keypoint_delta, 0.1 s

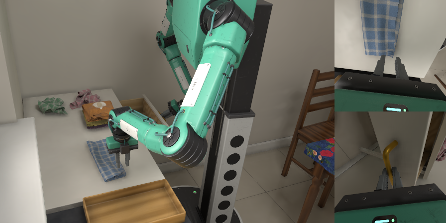R 32 932 1607, -80 60 4, -59 -77 -25, 12. L -121 795 993, 1 100 0, 93 -1 38, 25. Base. Camera 1633, 3 49 87, 100 -7 0

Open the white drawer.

R512497501495492499509510505 L500500500 B500500500
